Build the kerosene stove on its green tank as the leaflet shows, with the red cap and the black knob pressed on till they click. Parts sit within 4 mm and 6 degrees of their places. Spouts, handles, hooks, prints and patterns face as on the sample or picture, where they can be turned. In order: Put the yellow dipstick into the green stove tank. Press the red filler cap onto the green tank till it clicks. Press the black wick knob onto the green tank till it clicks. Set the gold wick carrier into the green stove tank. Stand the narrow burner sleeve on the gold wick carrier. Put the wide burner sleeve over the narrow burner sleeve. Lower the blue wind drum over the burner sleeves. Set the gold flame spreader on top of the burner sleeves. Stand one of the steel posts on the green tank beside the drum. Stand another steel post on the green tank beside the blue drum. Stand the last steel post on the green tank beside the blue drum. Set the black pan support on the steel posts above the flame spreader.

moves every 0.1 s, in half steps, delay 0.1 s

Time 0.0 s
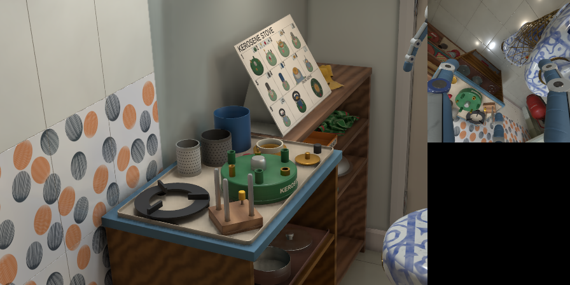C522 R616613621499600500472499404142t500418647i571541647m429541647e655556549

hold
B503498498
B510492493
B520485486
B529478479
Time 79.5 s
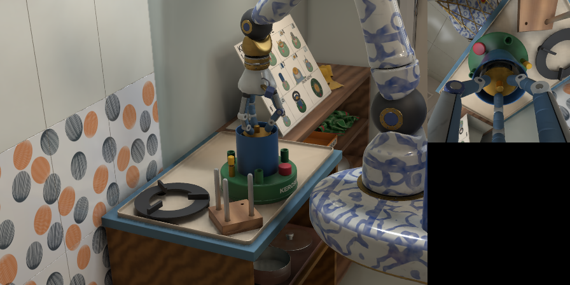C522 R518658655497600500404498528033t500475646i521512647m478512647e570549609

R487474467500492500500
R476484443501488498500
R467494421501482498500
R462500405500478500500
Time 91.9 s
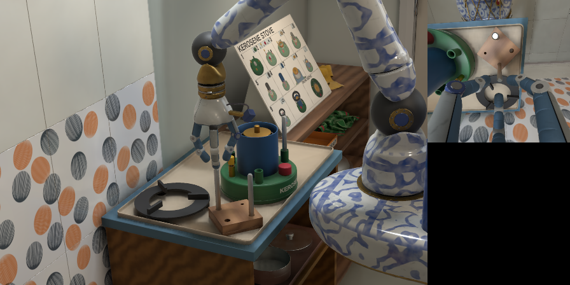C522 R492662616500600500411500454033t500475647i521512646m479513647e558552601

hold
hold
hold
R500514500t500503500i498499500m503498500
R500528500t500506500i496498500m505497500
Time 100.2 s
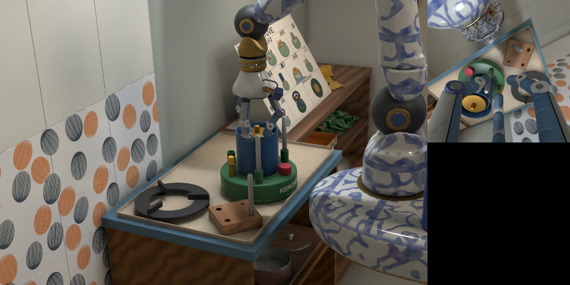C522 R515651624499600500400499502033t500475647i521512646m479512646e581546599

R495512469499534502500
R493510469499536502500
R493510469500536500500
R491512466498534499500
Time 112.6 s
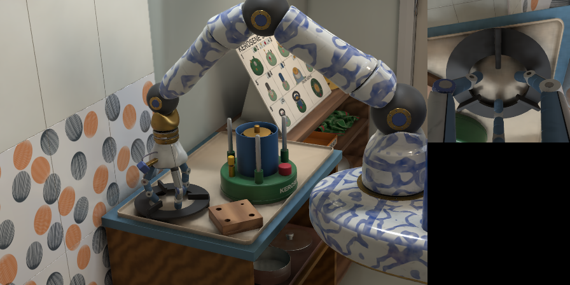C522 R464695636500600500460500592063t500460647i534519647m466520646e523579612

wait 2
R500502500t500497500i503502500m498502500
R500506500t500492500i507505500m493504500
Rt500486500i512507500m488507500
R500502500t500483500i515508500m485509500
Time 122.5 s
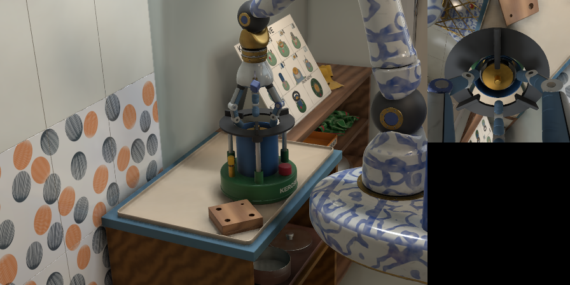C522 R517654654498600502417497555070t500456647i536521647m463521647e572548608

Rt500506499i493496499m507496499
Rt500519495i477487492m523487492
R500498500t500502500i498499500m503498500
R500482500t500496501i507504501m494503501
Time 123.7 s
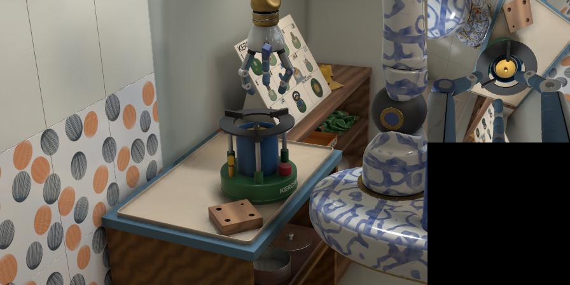C522 R524631649498600502417497555062t500461646i534520646m466519646e587546599

R507496496
hold
hold
hold
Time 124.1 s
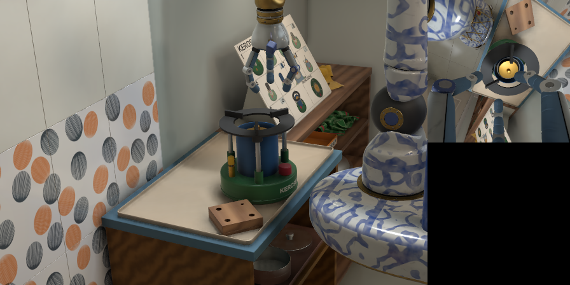C522 R526630648498600502417497555062t500461646i534520646m466519646e590546598

hold
hold
hold
hold
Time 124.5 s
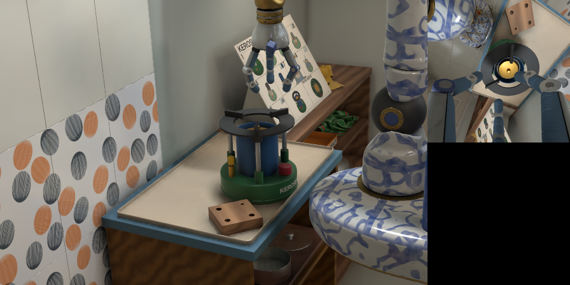C522 R526630648498600502417497555062t500461646i534520646m466519646e590546598

hold
hold
hold
hold
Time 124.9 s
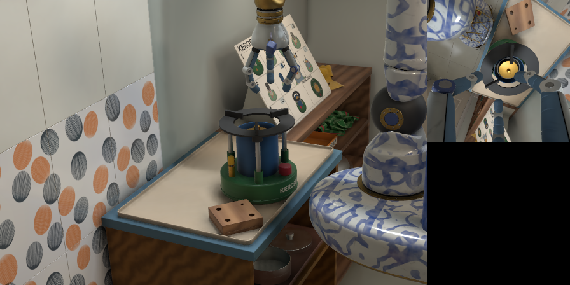C522 R526630648498600502417497555062t500461646i534520646m466519646e590546598

done
